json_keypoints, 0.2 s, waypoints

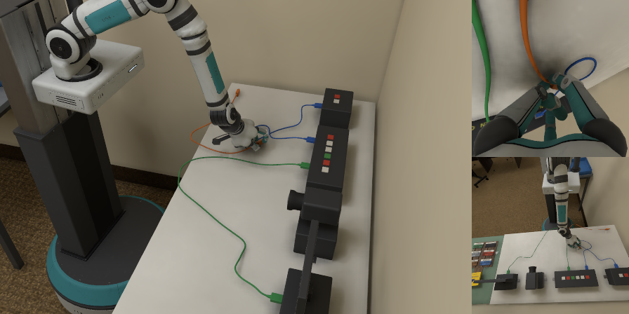R 585 209 18, 26 53 -81, 35 73 59, 40, tips 0 28 100, 8 -3 147, 12 17 147, -20 28 147, -9 -2 147. Base. Camera 970 -944 1012, -28 70 -66, 93 37 0
{"arm": {"points": [554.4, 145.0, 114.9, 574.5, 187.0, 0.4, 595.5, 230.3, 35.4], "thumb": [0.0, 27.9, 100.3], "index": [8.0, -2.8, 147.5], "middle": [12.3, 16.9, 146.8], "ring": [-20.0, 28.1, 146.7], "little": [-8.8, -2.0, 146.9]}, "base": [0.0, 0.0, 0.000]}

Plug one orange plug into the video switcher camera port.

{"arm": {"points": [554.7, 145.0, 115.7, 574.3, 186.8, 1.0, 595.2, 230.5, 36.1], "thumb": [0.0, 27.5, 100.0], "index": [-6.7, 0.3, 138.3], "middle": [12.2, 16.8, 146.8], "ring": [-19.8, 27.5, 146.8], "little": [12.1, -3.6, 134.2]}}
